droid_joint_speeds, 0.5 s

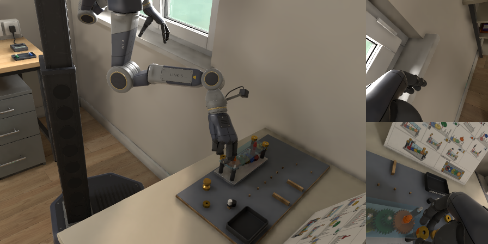R joints 64 4 -23 91 -29 -74 57, 306 -523 90, 0 0 -100, -9 -100 0, 21, tips 16 30 124, 23 66 125, 6 65 124, -10 40 59, -22 40 54. L joints -92 -39 77 137 34 -93 20, 315 178 252, -16 6 -98, -92 34 17, 96, tips 15 12 123, 21 -106 124, 4 -106 125, -13 -107 122, -28 -104 102. Torso joints 733. Base. Camera -163 -1142 671, 39 76 -53, 91 -41 8

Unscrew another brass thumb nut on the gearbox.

[-0.32, 0.56, -0.01, -0.62, 0.09, -0.98, 1.56, 0.80, -0.003, 0.002, -0.001, 0.000, 0.000, 0.000, 0.000, -0.002, 0.000, 0.000, 0.000, 0.013, 0.001, -0.003, 0.013, 0.02, 0.00, -0.01, 0.01, 0.00, 0.01, 0.00, 0.00, 0.000, 0.000, 0.000, 0.000, 0.000, 0.000, 0.000, 0.000, 0.000, 0.000, 0.000, 0.000, 0.000, 0.000, 0.000, 0.000, 0.000, 0.000, 0.000]
